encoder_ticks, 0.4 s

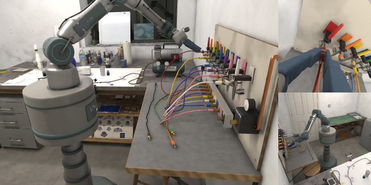R joints -41 48 78 101 -45 90, 728 374 1113, 82 -21 -52, -5 -95 32, 11. Torso joints 266. Base. Camera 543 -916 1363, -14 91 -38, 99 13 -4
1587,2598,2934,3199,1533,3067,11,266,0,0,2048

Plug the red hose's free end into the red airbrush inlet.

1581,2585,2969,3149,1532,3124,9,266,1,0,2047
